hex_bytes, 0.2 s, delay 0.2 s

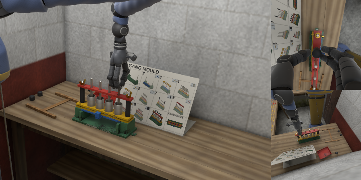R -39 613 1520, 3 100 -2, -49 0 -87, 29, tips 0 -26 176, 15 26 178, -15 25 178. Base. Camera 860, 2 39 92, 100 -6 0

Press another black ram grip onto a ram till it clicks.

7F48057E1800800800B89800800800800800800800800800800800800
